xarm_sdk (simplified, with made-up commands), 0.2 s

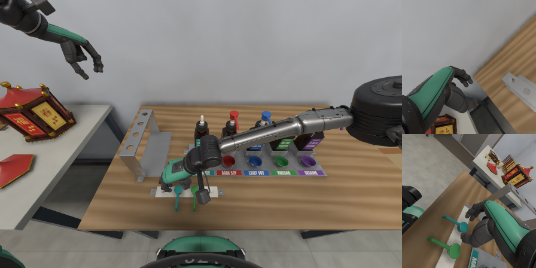R 308 82 52, 0 0 -100, 0 100 0, 39, tips 15 20 124, 24 74 125, 7 74 125, -10 40 66, -22 39 60. L 585 366 333, 0 -1 -100, -98 21 0, 39, tips 15 -20 125, 24 -74 125, 6 -74 125, -10 -40 66, -21 -39 60. Base. Head 0 41. Camera 127 0 520, 68 0 -73, 0 -100 0
right.set_servo_cartesian([308.4, 81.8, 51.7, 179.7, -0.1, 179.8])
right.set_gripper_position(344)
right.move_thumb(14.8, 19.7, 124.1)
right.move_index(23.6, 73.6, 125.2)
right.move_middle(6.6, 73.6, 125.3)
right.move_ring(-9.8, 40.2, 66.1)
right.move_little(-21.7, 38.9, 59.7)
left.set_servo_cartesian([584.6, 366.3, 333.0, -179.9, -0.4, -102.3])
left.set_gripper_position(347)
left.move_thumb(14.7, -19.8, 124.5)
left.move_index(24.2, -74.2, 125.1)
left.move_middle(6.5, -73.9, 125.2)
left.move_ring(-9.9, -40.1, 66.1)
left.move_little(-21.3, -39.0, 59.6)
base.move(0.0, 0.0, 0.0)
head.move(-0.1, 41.4)

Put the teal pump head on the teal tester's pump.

right.set_servo_cartesian([308.6, 80.9, 28.4, 179.7, -0.1, 179.8])
right.set_gripper_position(340)
right.move_little(-21.5, 38.9, 59.8)
left.set_servo_cartesian([584.8, 366.1, 333.0, -179.9, -0.4, -102.3])
left.move_thumb(14.8, -20.4, 124.0)
left.move_index(24.2, -74.1, 125.1)
left.move_ring(-9.9, -40.1, 66.2)
left.move_little(-20.7, -38.9, 59.7)
base.move(0.2, -0.1, 0.0)
